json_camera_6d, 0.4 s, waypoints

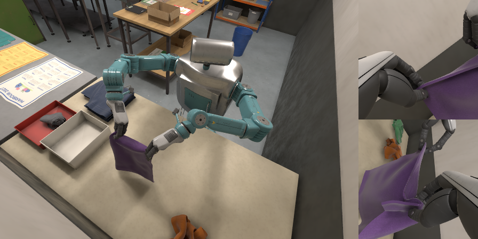R -257 56 692, -38 79 49, 55 62 -57, 2, tips 17 41 123, 20 58 125, 4 59 125. L -107 132 631, -55 67 51, 55 -17 82, 0, tips 16 -41 123, 20 -56 125, 5 -55 124. Base. Camera 1684, 7 -61 -79
{"right": {"position": [-0.257, 0.056, 0.692], "rotation": [0.748, -0.052, 0.662, 0.545, 0.617, -0.568], "gripper": 0.002, "thumb": [0.017, 0.041, 0.123], "index": [0.020, 0.058, 0.125], "middle": [0.004, 0.059, 0.125]}, "left": {"position": [-0.107, 0.132, 0.631], "rotation": [-0.629, -0.727, 0.276, 0.552, -0.168, 0.817], "gripper": 0.000, "thumb": [0.016, -0.041, 0.123], "index": [0.020, -0.056, 0.125], "middle": [0.005, -0.055, 0.124]}, "base": [0.000, 0.000, 0.000]}

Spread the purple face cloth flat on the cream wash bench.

{"right": {"position": [-0.252, 0.072, 0.715], "rotation": [0.748, -0.053, 0.662, 0.546, 0.616, -0.568], "gripper": 0.000, "thumb": [0.017, 0.054, 0.117], "index": [0.020, 0.046, 0.120], "middle": [0.004, 0.054, 0.122]}, "left": {"position": [-0.106, 0.140, 0.648], "rotation": [-0.628, -0.727, 0.276, 0.552, -0.168, 0.816], "gripper": 0.000, "thumb": [0.017, -0.057, 0.117], "index": [0.020, -0.044, 0.120], "middle": [0.005, -0.051, 0.122]}, "base": [0.000, 0.000, 0.000]}
